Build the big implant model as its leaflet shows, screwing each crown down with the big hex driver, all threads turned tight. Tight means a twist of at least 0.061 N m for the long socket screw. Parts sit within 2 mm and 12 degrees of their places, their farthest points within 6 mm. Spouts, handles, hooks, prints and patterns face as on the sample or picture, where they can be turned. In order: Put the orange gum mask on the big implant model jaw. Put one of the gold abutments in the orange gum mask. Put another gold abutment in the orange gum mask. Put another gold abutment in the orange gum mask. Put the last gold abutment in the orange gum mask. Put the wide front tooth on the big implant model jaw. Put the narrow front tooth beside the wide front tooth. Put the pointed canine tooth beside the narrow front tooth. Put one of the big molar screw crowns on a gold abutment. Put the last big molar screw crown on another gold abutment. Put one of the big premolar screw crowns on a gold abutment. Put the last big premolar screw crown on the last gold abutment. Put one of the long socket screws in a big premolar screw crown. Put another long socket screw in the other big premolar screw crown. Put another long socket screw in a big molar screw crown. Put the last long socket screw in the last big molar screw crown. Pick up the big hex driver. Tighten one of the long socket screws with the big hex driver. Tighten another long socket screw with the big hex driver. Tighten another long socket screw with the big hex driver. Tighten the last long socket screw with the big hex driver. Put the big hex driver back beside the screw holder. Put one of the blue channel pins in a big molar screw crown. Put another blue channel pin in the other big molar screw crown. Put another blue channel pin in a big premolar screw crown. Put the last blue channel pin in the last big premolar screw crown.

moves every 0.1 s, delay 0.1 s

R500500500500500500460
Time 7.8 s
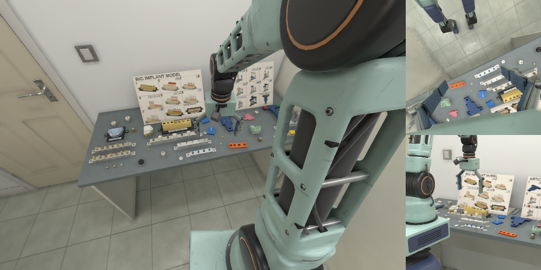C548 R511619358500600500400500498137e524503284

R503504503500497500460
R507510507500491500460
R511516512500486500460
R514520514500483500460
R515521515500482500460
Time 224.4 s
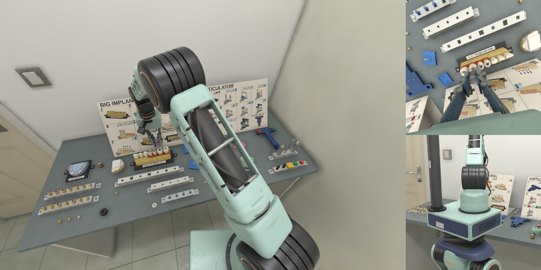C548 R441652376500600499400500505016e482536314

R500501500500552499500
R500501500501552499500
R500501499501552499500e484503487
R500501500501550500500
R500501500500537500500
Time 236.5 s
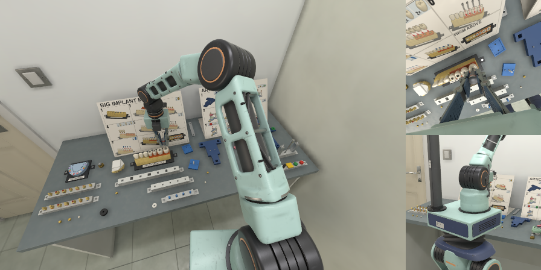C548 R449651377499600500600500497016e508537329

R499501500500549499500
R499501500500554499500
R499501501500554500500
R499501501500554500500
R499501501500555499500
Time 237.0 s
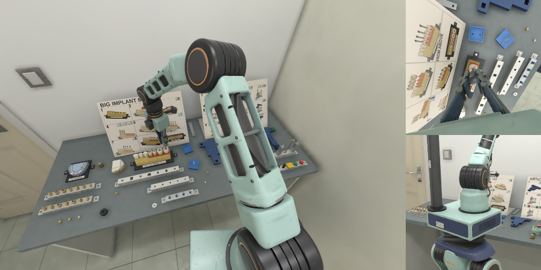C548 R448651377500600499557500418016e500535325

R499501501500555499500e482498489
R500501501500555499500
R500501501500553500500
R500501501500554500500
R500501501501554499500
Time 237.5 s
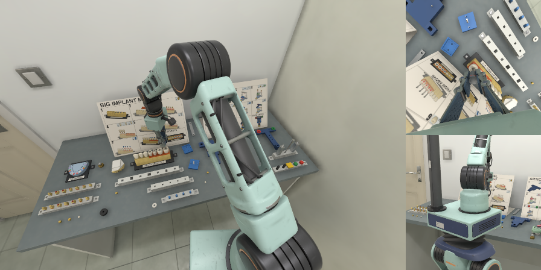C548 R448651378500600499460499409016e493534320

R500501501501554499500
R501501501501555499500
R501500501500555500500
R501500501500555499500
R501500500501554499500
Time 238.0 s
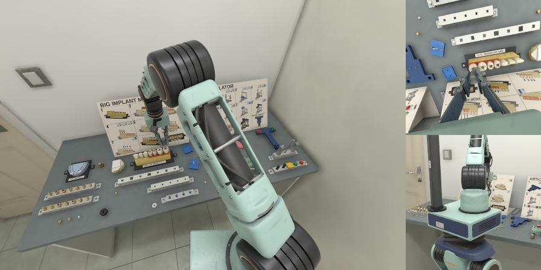C548 R449651378499600499401499487016e485534315

R501500500501554499500
R501500500501555499500
R501500500500554499500
R501500499501554499500
R501500499501554499500
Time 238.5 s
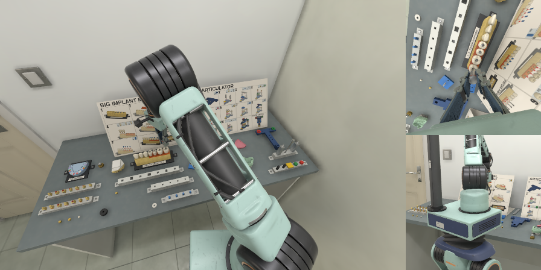C548 R449651377500600499437501578016e478535310

R500500499501554499500e482506488
R500500500500554499500
R500500500500552499500
R500500500501544499500
R500500499501532499500
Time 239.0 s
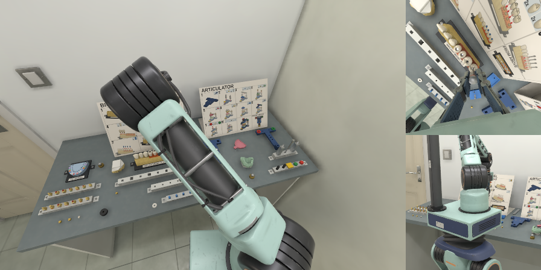C548 R449652377500600499531501595016e471538305

R500499500501516499500
R500497500500502500500
R500495500500496500500
R500496500500494500500
R500498500500485500500
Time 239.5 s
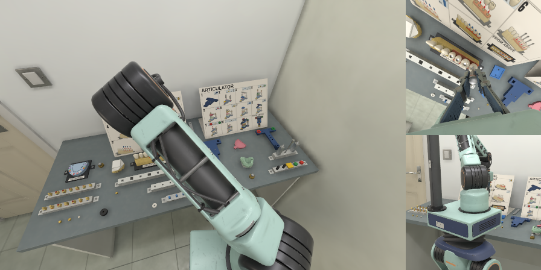C548 R449650377500600499547500588016e470538304

R500499501500474500500
R501499501500461500500
R500500500499452500500
R500500500499448501500
R500500501499446501500
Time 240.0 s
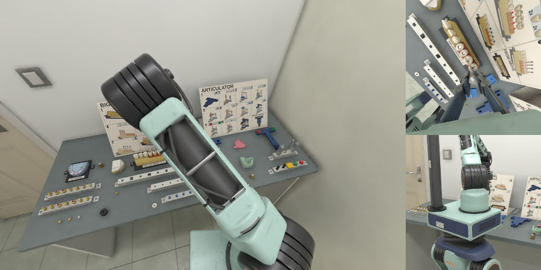C548 R449650377501600499483501599016e476535308

R500500501500446501500
R499500500500447500500
R499499500500447500500
R499499501499447500500
R500500501499446501500e511499508
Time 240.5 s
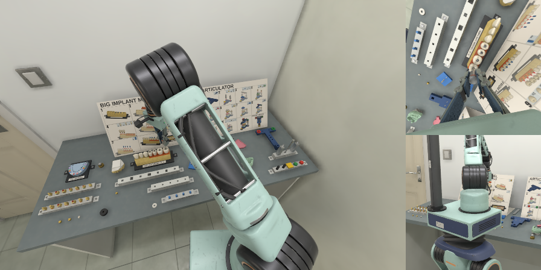C548 R449650378500600500407500538016e483534313

R500501500500447501500
R500500499500447500500
R500500499500446500500
R499500500500446500500
R500500500500446501500
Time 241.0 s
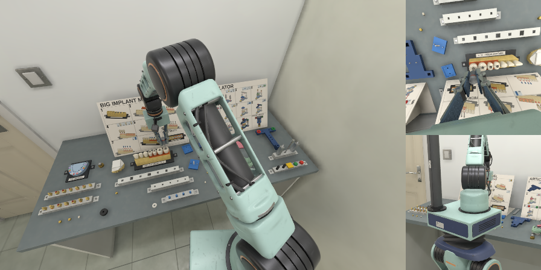C548 R449650378500600500419500442016e490533317

R500499499499447501500
R500500499499447500500
R499500500500447500500
R499500499500446501500
R500500499500447501500
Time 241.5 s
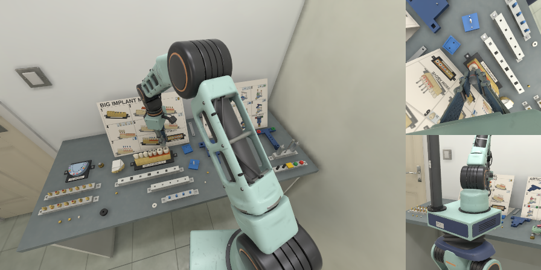C548 R448650377500600499505499400016e497534322

R501500499500446500500
R500500499500446500500
R500500500500446501500
R501500500500447501500
R501500499500448501500
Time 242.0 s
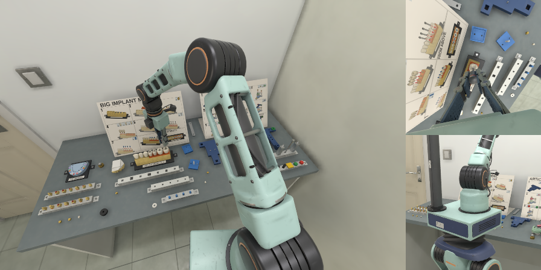C548 R449650377500600499588500452016e505536327

R500500500500457500500
R500499500500468500500
R500500500500482500500
hold
R500500500
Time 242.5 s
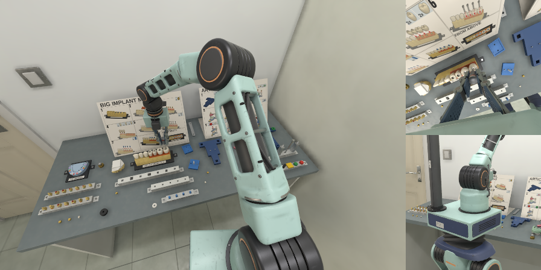C548 R449650377500600499599500510016e508537330

hold
R501500500500500500500
hold
R500502499
R500503499
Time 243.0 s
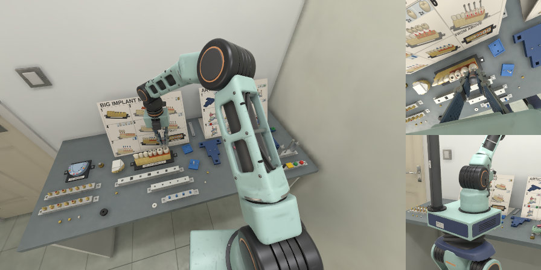C548 R449650377500600499599500510016e508537330

R500504500
R500503500
hold
hold
R500500500500512500500
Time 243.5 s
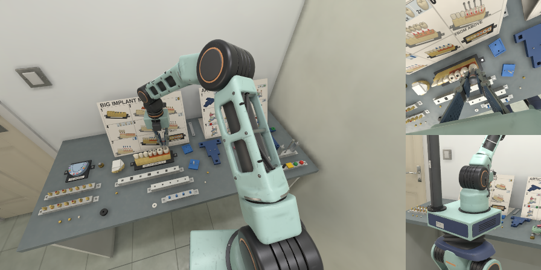C548 R449652377500600500599500510016e508538330

R499500500500527500500
R499501500500540499500
R499501500500549499500
R499501500500553499500
R499501501500555500500
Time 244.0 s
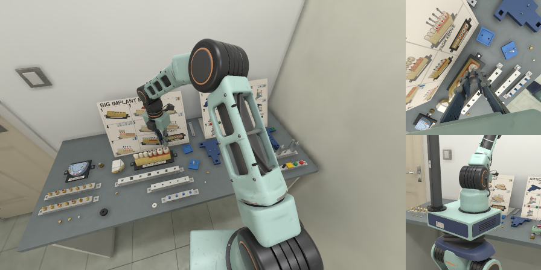C548 R448652377500600499579500439016e503536326

R499501501500555500500
R499501501500555499500
R499501501500554499500
R500500501500554499500
R500501501501554500500e484497489
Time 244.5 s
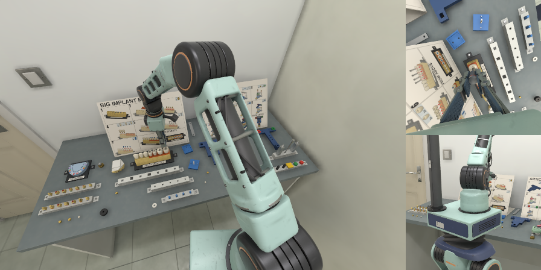C548 R448652377500600499489499401016e495534322

R500501501501555499500
R500501501501554499500
R501500501500554500500
R501500501500554500500
R501501501501554499500
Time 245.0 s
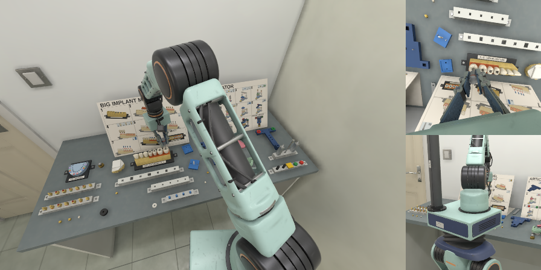C548 R448652378499600499409499458016e488534317

R501500500501554499500
R501500500501554499500
R501500500500554499500
R501500500500554499500
R501500500501554499500
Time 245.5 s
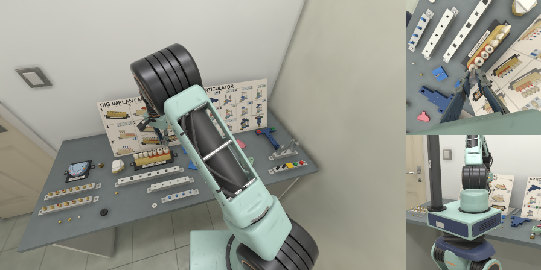C548 R449652378500600499416500555016e481535312

R501500499501555499500
R500500499501554499500
R500500499501554499500
R500500500501554499500e483508489
R500500500500553499500
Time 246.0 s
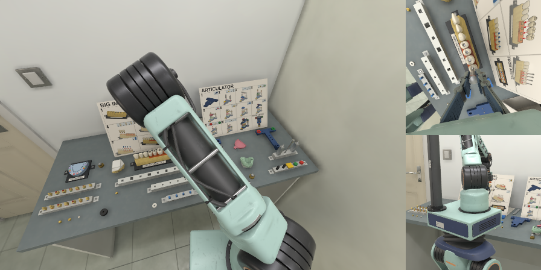C548 R449652377500600499503501600016e473537306

R500500500501544499500
R500500500501532499500
R500499500501516500500
R500497500500502500500
R500495500500496500500
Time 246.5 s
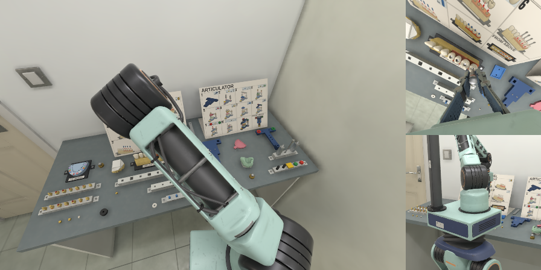C548 R449651377500600499549500587016e469539304

R500496500500493500500
R500498500500485500500
R500499501500474500500
R500500501500461500500
R500500500499452501500
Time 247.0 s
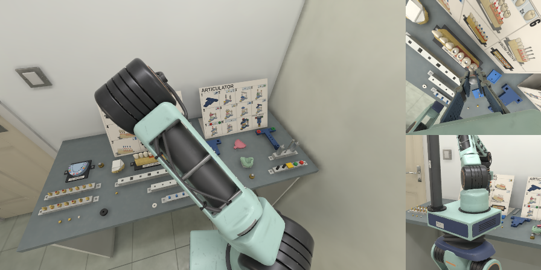C548 R449650377501600500511500599016e472537305

R500500500499448501500
R500499501499447501500
R500500500500447500500
R500500500500447500500e510497507
R500500500500446500500
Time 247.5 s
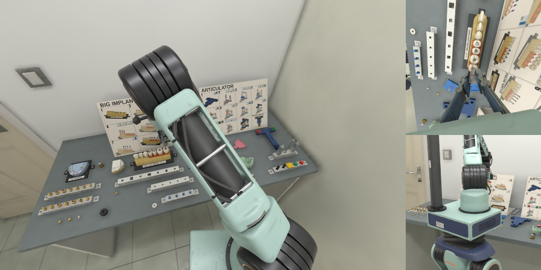C548 R449650377500600499423500564016e480534310

R500499501499446501500
R500500501499446501500
R499500500500446501500
R499500499500447500500
R500500499500447500500
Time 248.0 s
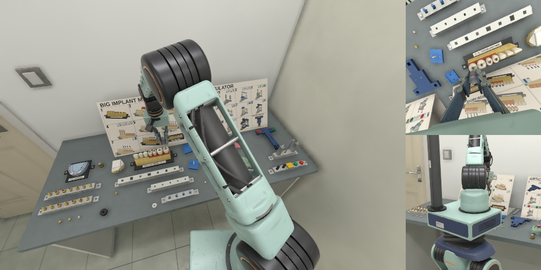C548 R449650378500600499405500469016e487533315

R499500500500447500500
R499500500500446500500
R499500500500446501500
R500500499499447501500
R501500499499446500500
